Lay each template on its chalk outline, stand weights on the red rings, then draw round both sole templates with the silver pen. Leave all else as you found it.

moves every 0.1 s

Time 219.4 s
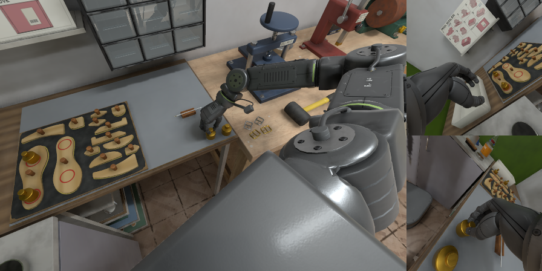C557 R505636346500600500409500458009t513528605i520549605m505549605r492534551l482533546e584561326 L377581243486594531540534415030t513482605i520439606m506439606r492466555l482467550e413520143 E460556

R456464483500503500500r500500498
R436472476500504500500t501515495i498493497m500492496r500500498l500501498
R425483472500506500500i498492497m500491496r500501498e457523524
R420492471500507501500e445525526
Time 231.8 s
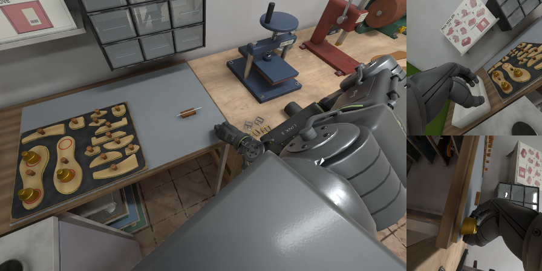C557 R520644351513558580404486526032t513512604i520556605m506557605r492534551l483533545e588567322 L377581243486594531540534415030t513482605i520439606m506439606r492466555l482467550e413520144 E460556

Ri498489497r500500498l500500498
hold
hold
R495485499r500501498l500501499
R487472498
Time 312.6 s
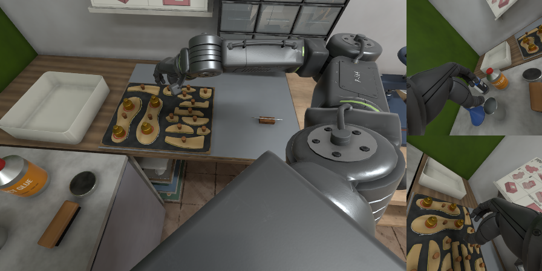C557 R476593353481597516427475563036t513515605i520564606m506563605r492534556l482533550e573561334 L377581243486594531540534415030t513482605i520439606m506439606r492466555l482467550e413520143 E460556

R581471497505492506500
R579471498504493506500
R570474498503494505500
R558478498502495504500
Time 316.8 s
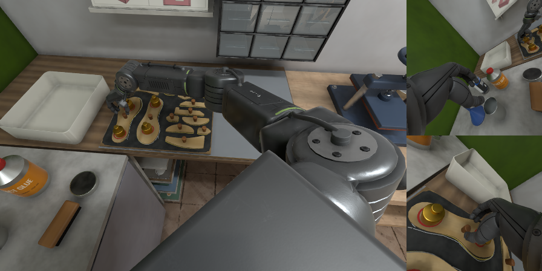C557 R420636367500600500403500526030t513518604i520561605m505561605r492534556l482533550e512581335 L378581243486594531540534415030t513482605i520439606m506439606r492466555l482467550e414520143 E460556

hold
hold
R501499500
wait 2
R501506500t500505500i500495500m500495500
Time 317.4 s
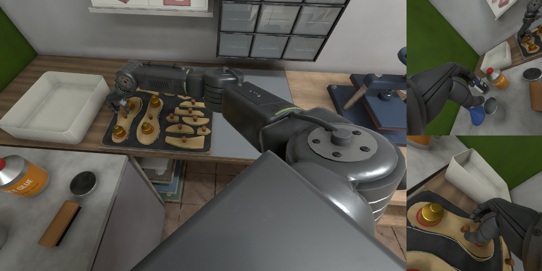C557 R420636367500600500403500526030t513518604i520560605m505560605r492534556l482533550e512581335 L378581243486594531540534415030t513482605i520439606m506439606r492466555l482467550e414520143 E460556

R501512500
R502514500t500505500i500495500m500495500
R502511500t500504500i500495500m500495500
R502506500t500504500i500495500m500495500
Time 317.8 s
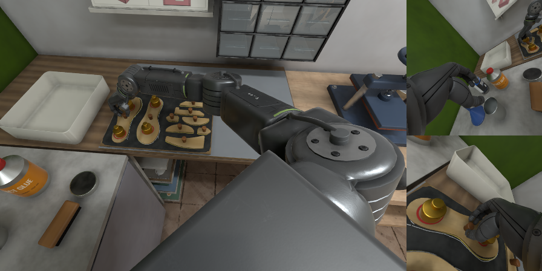C557 R421640367500600500403500526018t513524605i520554605m505554605r492534556l482533550e511582334 L378581243486594531540534415030t513482605i520439606m506439606r492466555l482467550e414520143 E460556

Rt500504500i500495500m500495500
Rt500499500i500495500m500494500
Ri500495500m500494500
Ri500499500m500494500
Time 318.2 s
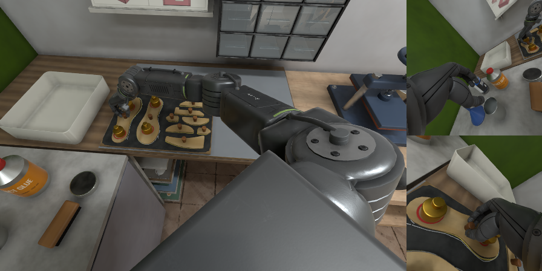C557 R420641367500600500403500526013t513523605i520549606m505548606r492534556l482533550e510583333 L378581243486594531540534415030t513482605i520439606m506439606r492466555l482467550e414520143 E460556

Rt500505499i499498499m500498499
Rt501513497i499495498m500496497r500500498l501500498
Rt501515496i499494498m499495496
Ri499494498r500500497
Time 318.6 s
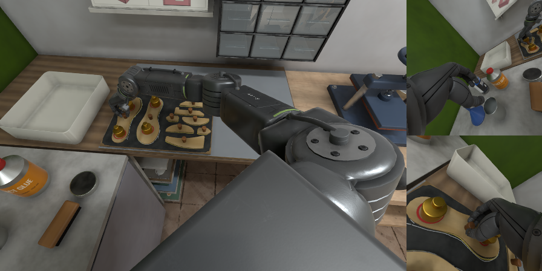C557 R421641367500600500403500526010t513526604i520549605m505547605r492534554l482533549e510583333 L378581243486594531540534415030t513482605i520439606m506439606r492466555l482467550e414520143 E460556

Ri498493497m499494497l501500498
Ri498492497r500500498
Rt501513496r500500498l500500498
Rt501514496r500500498l500500498
R502499500500501500500r500500498l500500498
R502499500500502500500t501515495i498492497r500500498l500500498
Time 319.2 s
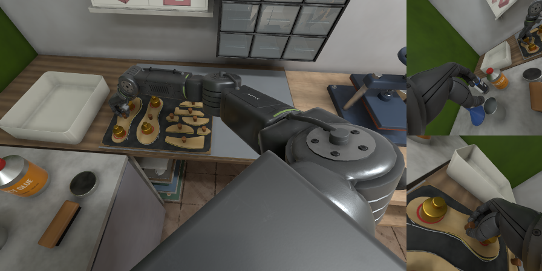C557 R421641367500600500404500526009t512526604i520549605m504546605r492533550l482533545e510583333 L378581243486594531540534415030t513482605i520439606m506439606r492466555l482467550e414520143 E460556

R503499500500503500500i498491497r500500498
R503499500500504500500m500494498r500501498l500501498
R504499500500504500500t501515495
Ri498490496m500494497
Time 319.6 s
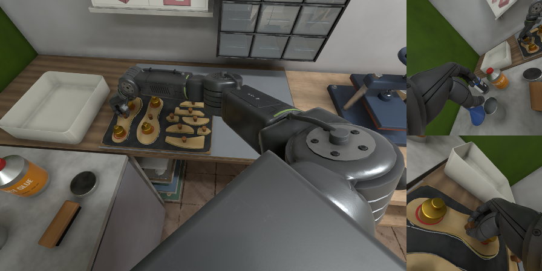C557 R421641367500600500405500530009t512527604i520549606m504546605r492534548l482534543e511583334 L378581243486594531540534415030t513482605i520439606m506439606r492466555l482467550e414520143 E460556

Rt501515495r500501499l500501499
Rt502516494i497489495m500493496
Rm500493497
Ri498489496r499501499
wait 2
R502499500500501500500
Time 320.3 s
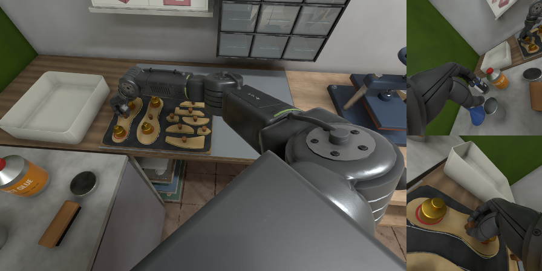C557 R421641367500600500405500531008t512527604i521549605m505546605r491536547l482535543e512583334 L378581243486594531540534415030t513482605i520439606m506439606r492466555l482467550e414520143 E460556

R502499501500502500500
R501499502500503500500
hold
R501499502500503500500
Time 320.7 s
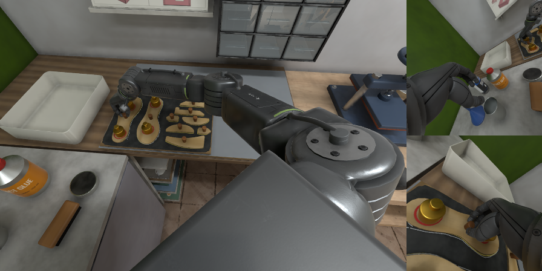C557 R421641368500600500406500533008t513527604i521549605m505545604r491536547l482535543e511583334 L378581243486594531540534415030t513482605i520439606m506439606r492466555l482467550e414520143 E460556

R501499502t500517494i497488495m500496498
hold
hold
R502499501
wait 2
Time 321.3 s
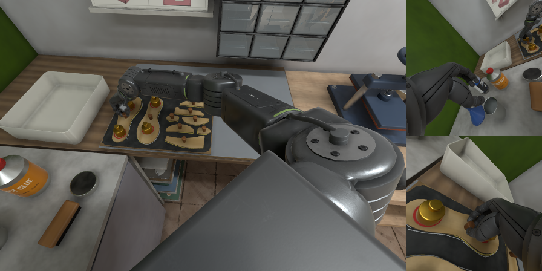C557 R421641368500600500406500535007t512527604i522548605m505544604r491536547l482535543e511583334 L378581243486594531540534415030t513482605i520439606m506439606r492466555l482467550e414520143 E460556

R502499501
R503499501
hold
R504499501
hold
R504499501i496487495m500497499
hold
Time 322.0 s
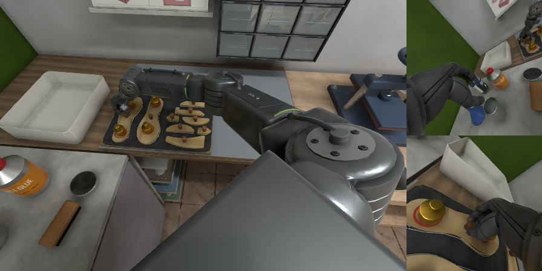C557 R422641369500600500406500535007t512527604i522549605m505545605r491536547l482535543e512583334 L378581243486594531540534415030t513482605i520439606m506439606r492466555l482467550e414520143 E460556

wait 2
Rt501512496i497489496m500497498
Rt500504499i499496499m500499500
Rt500499500i500501500m500501500
Rt500499500i500501500m500501500
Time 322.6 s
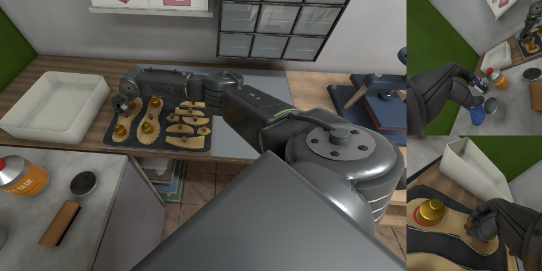C557 R422641369500600500406500535010t512526604i522551606m504546605r491536547l482535543e512583334 L378581243486594531540534415030t513482605i520439606m506439606r492466555l482467550e414520143 E460556

Rt500498500i500502500m500502500
Rt500498500m500503500
Rt500494500i500506499m500508500r500499501l500500501
Rt500491500i500510499m500513500r500498503
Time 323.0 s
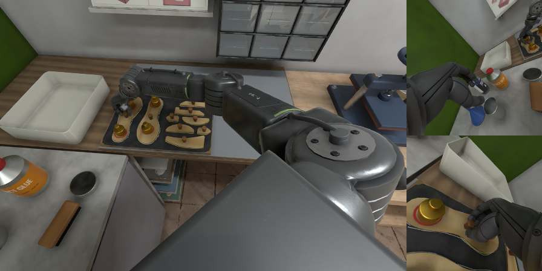C557 R422641369500600500406500535019t512522604i522555606m505552605r491535547l481535543e512583334 L378581243486594531540534415030t513482605i520439606m506439606r492466555l482467550e414520143 E460556

Rt500494500i498508499r500499505l500498504
Ri498504500m501506500l501497504
Rr500500502l501499504
Rr500500502l501500503
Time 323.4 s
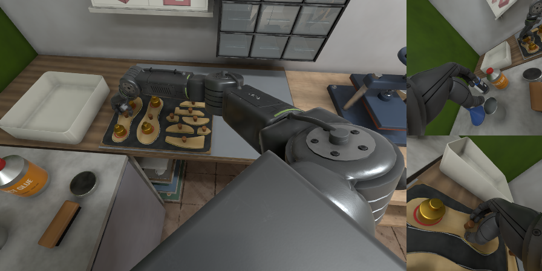C557 R422641369500600500406500535031t512518604i520561605m505560605r491534552l482533548e512583334 L378581243486594531540534415030t513482605i520439606m506439606r492466555l482467550e414520143 E460556

Ri500499500
Rr500500502
R502498499r500500502l500500501
R502496499
R502493499e501494503
R501487500r500500501
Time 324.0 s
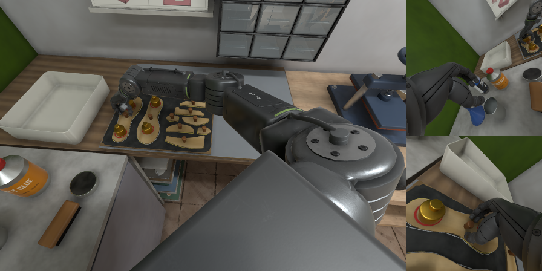C557 R422640369500600500406501535030t512518604i520561605m505560605r491534555l482533550e512582334 L378581243486594531540534415030t513482605i520439606m506439606r492466555l482467550e414520143 E460556

R502481498
R507478491
R512479482
R515484476
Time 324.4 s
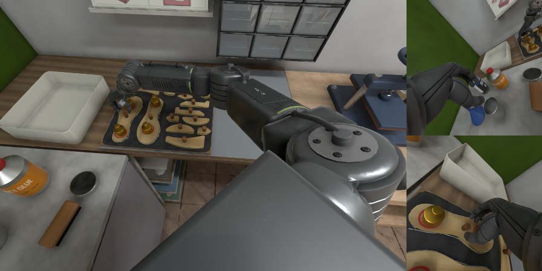C557 R424634366500600500406500535030t512518604i520560605m505560605r491534555l482533550e516579337 L378581243486594531540534415030t513482605i520439606m506439606r492466555l482467550e414520143 E460556

R517486476500500501500
R523475482500501501500
R531458489501502502500
R546447493501503504500
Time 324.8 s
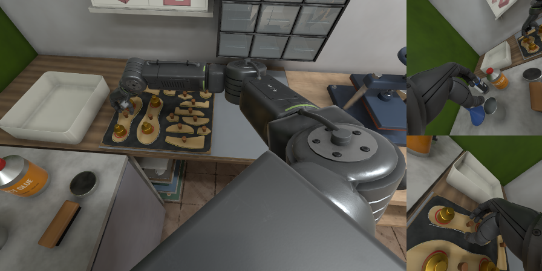C557 R430626360499600501407499536030t512518604i520560605m505560605r491534555l482533550e527578340 L378581243486594531540534415030t513482605i520439606m506439606r492466555l482467550e414520143 E460556

R561445494502505506500e569478508
R573449493503506508500e580475502
R579454493504507509500
R581458492504507510500
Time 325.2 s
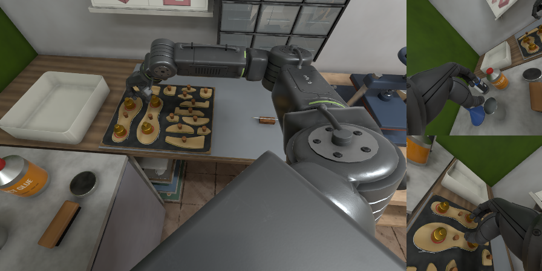C557 R451608358490599505410489542030t512518604i520560605m505560605r491534555l482533550e552570341 L378581243486594531540534415030t513482605i520439606m506439606r492466555l482467550e414520143 E460556

R582460491504508510500
R582461491504508509500
R582461491505508509500
R582461491505507508500
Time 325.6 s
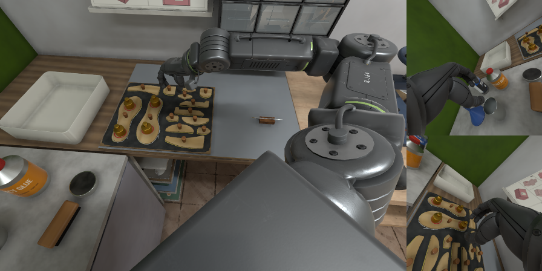C557 R478595355480597512416476549030t512518604i520560605m505560605r491534555l482533550e581558329 L377581243486594531540534415030t513482605i520439606m506439606r492466555l482467550e413520143 E460556

R580462491504507508500
R572465491503506507500
R560471493503504505500e540459432
R539481496502503503500
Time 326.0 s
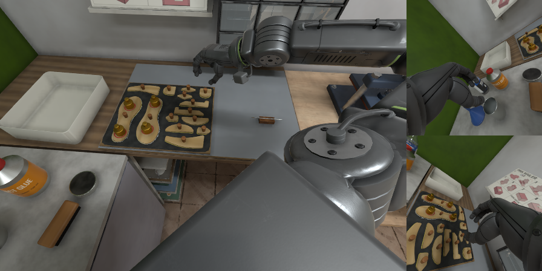C557 R502583353473594519422467554030t512518604i520560605m505560605r491534555l482533550e601540306 L377581243486594531540534415030t513482605i520439606m506439606r492466555l482467550e413520144 E460556

hold
hold
hold
hold
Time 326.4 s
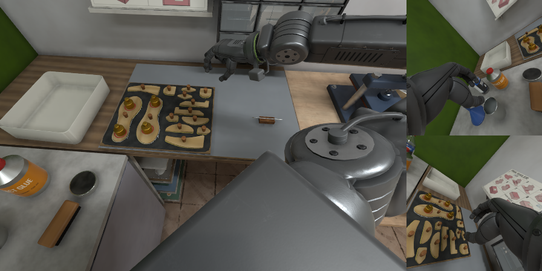C557 R507581352472594520423466554030t512518604i520560605m505560605r491534555l482533550e604538300 L377581243486594531540534415030t513482605i520439606m506439606r492466555l482467550e413520144 E460556

R501499499
hold
hold
hold
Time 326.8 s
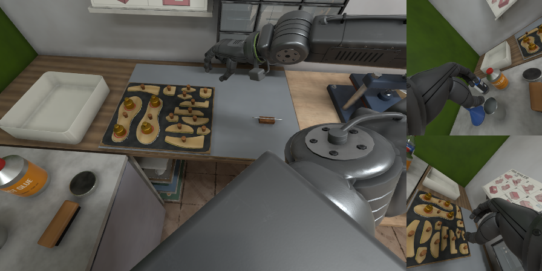C557 R507581352472594520423466554030t512518604i520560605m505560605r491534555l482533550e604537300 L377581243486594531540534415030t513482605i520439606m506439606r492466555l482467550e413520144 E460556

hold
hold
hold
hold
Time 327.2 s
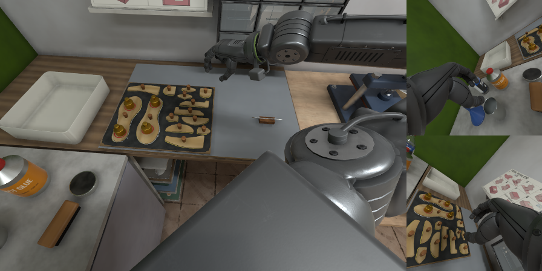C557 R507581352472594520423466554030t512518604i520560605m505560605r491534555l482533550e604537300 L377581243486594531540534415030t513482605i520439606m506439606r492466555l482467550e413520144 E460556

hold
hold
hold
hold
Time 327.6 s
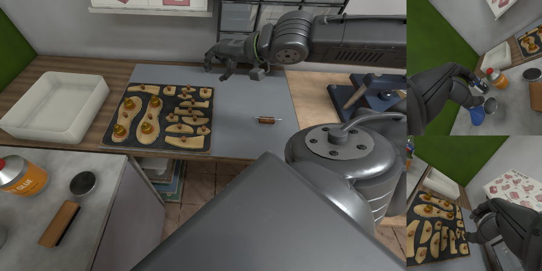C557 R507581352472594520423466554030t512518604i520560605m505560605r491534555l482533550e604538300 L377581243486594531540534415030t513482605i520439606m506439606r492466555l482467550e413520144 E460556

done
